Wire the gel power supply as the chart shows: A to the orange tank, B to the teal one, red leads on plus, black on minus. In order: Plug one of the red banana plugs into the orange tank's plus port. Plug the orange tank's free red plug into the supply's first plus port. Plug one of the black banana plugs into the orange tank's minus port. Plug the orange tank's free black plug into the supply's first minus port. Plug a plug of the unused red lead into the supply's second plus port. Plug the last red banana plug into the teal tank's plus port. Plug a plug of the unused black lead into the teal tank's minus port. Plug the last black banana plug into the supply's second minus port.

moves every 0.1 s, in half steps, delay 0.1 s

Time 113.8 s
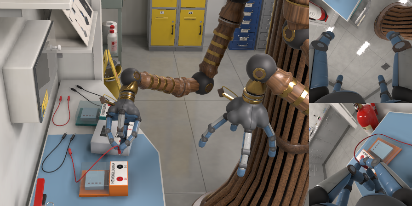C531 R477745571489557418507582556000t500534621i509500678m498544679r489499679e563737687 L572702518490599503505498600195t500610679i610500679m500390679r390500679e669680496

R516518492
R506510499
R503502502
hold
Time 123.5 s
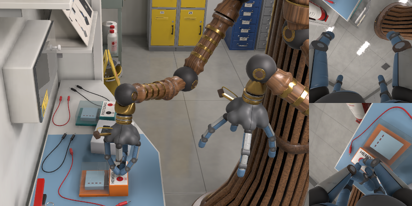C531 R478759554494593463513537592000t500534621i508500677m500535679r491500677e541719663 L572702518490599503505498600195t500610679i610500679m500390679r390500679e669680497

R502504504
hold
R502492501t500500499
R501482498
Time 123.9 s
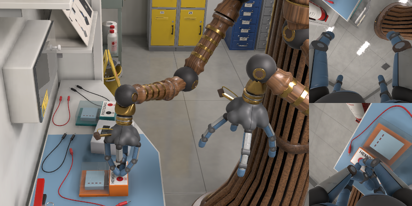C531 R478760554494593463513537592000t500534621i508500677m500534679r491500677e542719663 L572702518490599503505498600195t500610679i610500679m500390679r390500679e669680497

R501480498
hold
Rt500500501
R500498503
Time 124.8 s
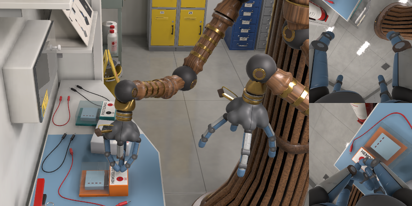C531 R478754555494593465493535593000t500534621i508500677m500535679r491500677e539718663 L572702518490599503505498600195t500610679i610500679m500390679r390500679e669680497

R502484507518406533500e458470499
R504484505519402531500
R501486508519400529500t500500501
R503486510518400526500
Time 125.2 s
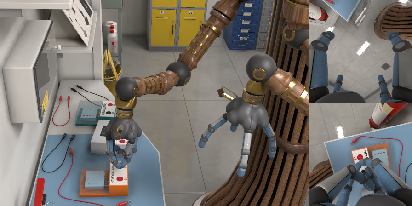C531 R478752556494596473433516572000t500534621i508500677m500535679r491500677e533713663 L572702518490599503505498600195t500610679i610500679m500390679r390500679e669680497

R503486510517400525500
R504486508518398523500e458464499
R504486508519398519500e457458498
R503486510518398516500t500500499e461458496
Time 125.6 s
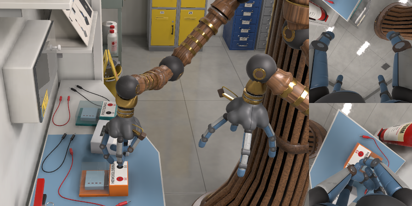C531 R479750558493598481400493504000t500534622i508500677m500535679r491500677e526707664 L572702518490599503505498600195t500610679i610500679m500390679r390500679e669680497

R505488511519398514500e464458496
R506488512519398514500e465460494
R505490514519398511500e468460494
R505492514520398507500t500500501e470458493
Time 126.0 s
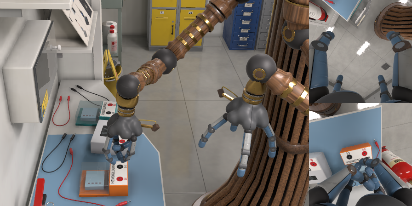C531 R479747560492599490428488432000t500534621i508500677m500535679r491500677e518700664 L572702518490599503505498600195t500610679i610500679m500390679r390500679e669680497

R505494514519398504500e472458492
R505496514520396503500e475458489
R507500515519396501500e478462489
R508502513518398499500e479460487
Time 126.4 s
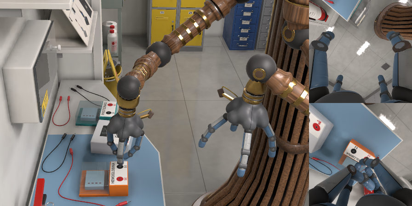C531 R480747563492600501508501400000t500534622i508500677m500535679r491500677e510690664 L572702518490599503505498600195t500610679i610500679m500390679r390500679e669680497

R506506512520398497500t500500499
R505506511519400494500t500500498
R507508508519400491500t500500499e478446479
R505508506520398490500e465412477
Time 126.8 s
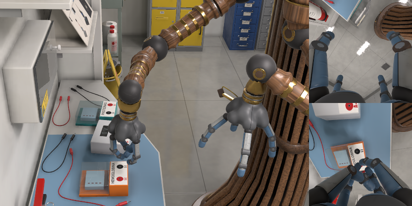C531 R481749565493599509568511428000t500534620i508500677m500535679r491500677e508684662 L572702518490599503505498600195t500610679i610500679m500390679r390500679e669680497

R502508507518400489500t500500501e464392471
R502508507518406486500t500500501e482408464
R501506506517412483500t500500501e502448464
R502506504516418482500
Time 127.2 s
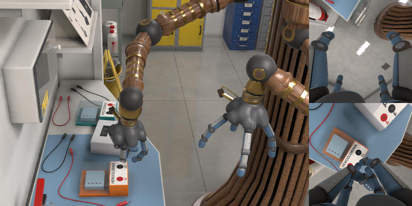C531 R482752566491598518599510495000t500534621i508500677m500535679r491500677e501665657 L572702518490599503505498600195t500610679i610500679m500390679r390500679e669680497

R502506504513428485500
R503506502509446487500t500500499
R502506504506466492500
R502504504502484497500
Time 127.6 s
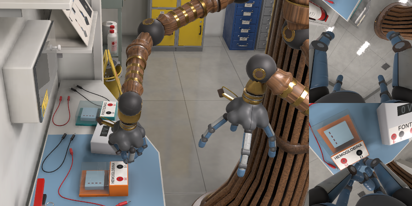C531 R482753566493597523590496544000t500534621i508500677m500535679r491500677e503662651 L572702518490599503505498600195t500610679i610500679m500390679r390500679e669680497

R502502504
Rt500500501
hold
hold
B500502501
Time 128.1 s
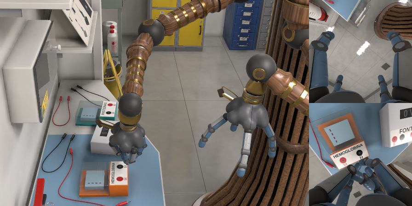C531 R482754567492597523589496546000t500535621i508500677m500535679r491500677e503662651 L572702518490599503505498600195t500610679i610500679m500390679r390500679e669680497

B502509502
Rt500500499 B504519503
B506529504
B507538505
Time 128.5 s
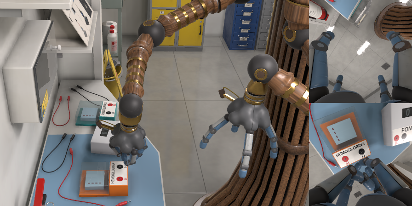C531 R482754563492597523589496546000t500534621i508500677m500535679r491500677e504662646 L573701515490600502504498600195t500610679i610500679m500390679r390500679e670680493

B508544506
Rt500500501 B508545506
B508543506
B507538505
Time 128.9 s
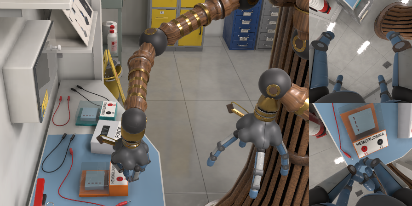C531 R486754540492597523588496547000t500535621i508500677m500535679r491500677e506662626 L577702493490599503503497600195t500610679i610500679m500390679r390500679e675680476

B506530504
B504520503
Rt500500499 B502509502
hold
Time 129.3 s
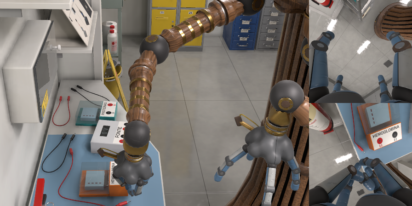C531 R488754525491597523587496548000t500534622i508500677m500535679r491500677e506662611 L580702479490599503501497600195t500610679i610500679m500390679r390500679e677680462

hold
Ri506500501m500507499r494500501 B500500500
Rt500500501m500507500
Ri506500501m500508500
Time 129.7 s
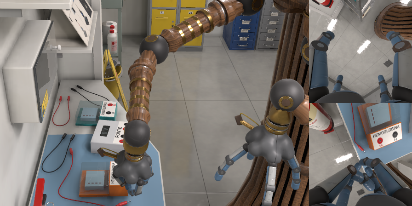C531 R488754526491597523587496549000t500534621i509500677m500536679r490500677e506662611 L580702480490599502501498600195t500610679i610500679m500390679r390500679e678680462

Ri506500501m500506501
Ri506500500
Ri506500500
Rt500500499i506500501
